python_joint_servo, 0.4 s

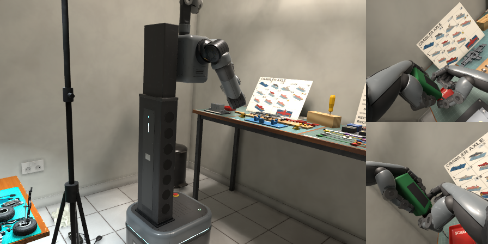R joints 26 14 -44 95 -3 -19 110, 615 134 1031, 18 97 -17, 98 -16 11, 25, tips 17 18 123, 26 74 125, 6 44 66, -13 41 59. L joints 81 69 -68 95 -103 63 -143, 620 138 1073, 0 0 -100, -98 18 0, 36, tips 17 -18 123, 26 -70 124, 6 -70 125, -16 -87 121. Torso joints 662. Base. Camera -980 -1182 1135, 65 73 -21, 75 -66 5
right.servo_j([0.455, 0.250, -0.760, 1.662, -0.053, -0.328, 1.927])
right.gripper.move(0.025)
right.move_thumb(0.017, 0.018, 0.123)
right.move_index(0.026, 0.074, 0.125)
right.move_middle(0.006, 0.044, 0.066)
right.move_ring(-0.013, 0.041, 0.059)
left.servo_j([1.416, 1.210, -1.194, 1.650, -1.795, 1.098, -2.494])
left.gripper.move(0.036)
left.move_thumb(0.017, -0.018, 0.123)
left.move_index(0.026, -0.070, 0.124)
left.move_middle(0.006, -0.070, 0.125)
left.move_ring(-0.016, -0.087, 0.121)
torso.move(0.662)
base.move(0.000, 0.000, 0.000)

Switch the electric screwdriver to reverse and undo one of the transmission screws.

right.servo_j([0.453, 0.251, -0.763, 1.664, -0.055, -0.323, 1.925])
right.gripper.move(0.024)
right.move_thumb(0.017, 0.017, 0.124)
right.move_index(0.025, 0.068, 0.124)
right.move_middle(0.006, 0.044, 0.069)
right.move_ring(-0.013, 0.042, 0.060)
left.servo_j([1.420, 1.208, -1.194, 1.650, -1.801, 1.097, -2.491])
left.gripper.move(0.021)
left.move_thumb(0.022, -0.055, 0.111)
left.move_index(0.024, -0.046, 0.116)
left.move_middle(0.006, -0.055, 0.119)
